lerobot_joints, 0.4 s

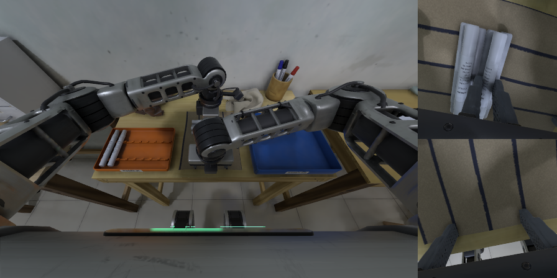R joints 71 16 -98 121 58 -92 107, 296 -5 17, 17 0 -99, -1 -100 0, 90. L joints 69 11 -79 85 -112 94 -20, 439 -7 34, 0 0 -100, -100 1 0, 16. Torso joints 330. Base. Head 0 56. Camera 111 0 440, 56 0 -83, 0 -100 0
{"right_j1.pos": 71.2, "right_j2.pos": 16.2, "right_j3.pos": -97.7, "right_j4.pos": 121.4, "right_j5.pos": 58.4, "right_j6.pos": -91.7, "right_j7.pos": 107.1, "right_grip.pos": 82, "left_j1.pos": 68.5, "left_j2.pos": 11.0, "left_j3.pos": -79.0, "left_j4.pos": 84.9, "left_j5.pos": -111.8, "left_j6.pos": 94.2, "left_j7.pos": -19.6, "left_grip.pos": 14, "t1.pos": 329.6, "forward.pos": 0.0, "left.pos": 0.0, "turn_left.pos": 0.0, "pan.pos": -0.1, "tilt.pos": 56.1}

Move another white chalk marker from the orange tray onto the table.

{"right_j1.pos": 71.1, "right_j2.pos": 16.2, "right_j3.pos": -97.7, "right_j4.pos": 121.3, "right_j5.pos": 58.4, "right_j6.pos": -91.7, "right_j7.pos": 107.0, "right_grip.pos": 82, "left_j1.pos": 68.3, "left_j2.pos": 10.9, "left_j3.pos": -79.2, "left_j4.pos": 84.6, "left_j5.pos": -112.0, "left_j6.pos": 93.9, "left_j7.pos": -19.7, "left_grip.pos": 11, "t1.pos": 329.6, "forward.pos": 0.0, "left.pos": 0.0, "turn_left.pos": 0.0, "pan.pos": -0.2, "tilt.pos": 56.0}
